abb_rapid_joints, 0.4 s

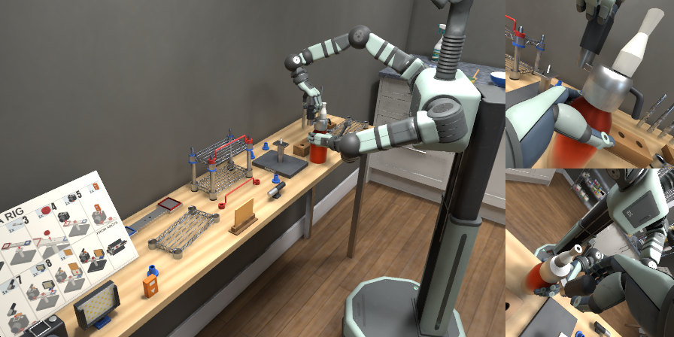R joints 123 17 6 66 -46 -92 -110, 493 -229 256, 1 -1 -100, -87 49 -1, 43, tips 13 11 104, 18 68 106, 4 67 106, -10 67 102. L joints 66 -8 57 79 -35 46 -23, 450 -267 120, 14 -95 -27, -99 -14 -1, 70, tips 14 2 105, 17 -82 106, 3 -79 107, -10 -82 104. Torso joints 837. Base. Camera 428 1490 914, 16 -86 -49, -98 -18 1
T_ROB_R: MoveAbsJ [123.3,16.9,6.2,65.6,-46.3,-91.6,-110.3], vmax, fine, tool0;
T_ROB_R: g_MoveTo 43.4;
T_ROB_R: Set_thumb [12.9,11.4,104.2];
T_ROB_R: Set_index [18.1,67.5,105.5];
T_ROB_R: Set_middle [3.5,67.2,105.6];
T_ROB_R: Set_ring [-10.2,67.1,102.4];
T_ROB_L: MoveAbsJ [66.4,-7.6,56.7,79.3,-34.7,45.8,-23.5], vmax, fine, tool0;
T_ROB_L: g_MoveTo 69.7;
T_ROB_L: Set_thumb [13.5,1.8,105.1];
T_ROB_L: Set_index [17.0,-82.3,106.1];
T_ROB_L: Set_middle [3.1,-78.8,106.8];
T_ROB_L: Set_ring [-10.3,-81.6,104.3];
Set_torso [837.1];
Set_base [0.0,0.0,0.0];

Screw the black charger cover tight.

T_ROB_R: MoveAbsJ [120.3,5.5,-1.1,59.4,-62.1,-102.5,-128.9], vmax, fine, tool0;
T_ROB_R: g_MoveTo 33.3;
T_ROB_R: Set_thumb [13.0,16.4,104.2];
T_ROB_R: Set_index [18.1,62.5,105.5];
T_ROB_R: Set_middle [3.5,62.2,105.6];
T_ROB_R: Set_ring [-10.2,62.1,102.4];
T_ROB_L: MoveAbsJ [66.3,-7.7,56.8,79.0,-34.5,45.7,-23.3], vmax, fine, tool0;
T_ROB_L: g_MoveTo 54.4;
T_ROB_L: Set_thumb [13.3,-34.3,104.1];
T_ROB_L: Set_index [16.7,-68.2,108.4];
T_ROB_L: Set_middle [4.3,-63.5,105.0];
T_ROB_L: Set_ring [-9.7,-73.4,105.2];
